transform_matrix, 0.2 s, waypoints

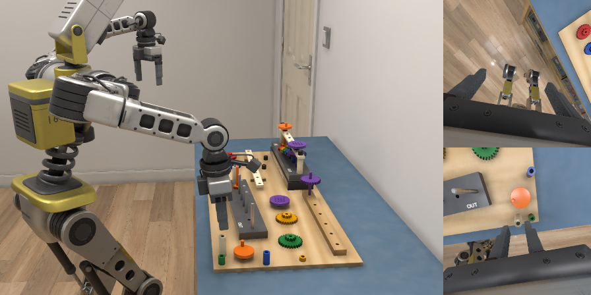R 66 -581 102, 7 -6 -100, -61 -79 0, 28. L 387 116 290, 0 0 -100, 0 -100 0, 110. Base. Camera -598 -1260 610, 66 67 -33, 71 -70 -1
right matrix: 0.785 -0.615 0.074 0.066 -0.612 -0.789 -0.057 -0.581 0.093 0.000 -0.996 0.102; gripper: 0.028
left matrix: 1.000 0.002 0.001 0.387 0.002 -1.000 0.000 0.116 0.001 0.000 -1.000 0.290; gripper: 0.110
base: 0.000 0.000 0.000

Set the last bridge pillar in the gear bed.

right matrix: 0.785 -0.615 0.073 0.065 -0.612 -0.788 -0.058 -0.581 0.093 0.001 -0.996 0.090
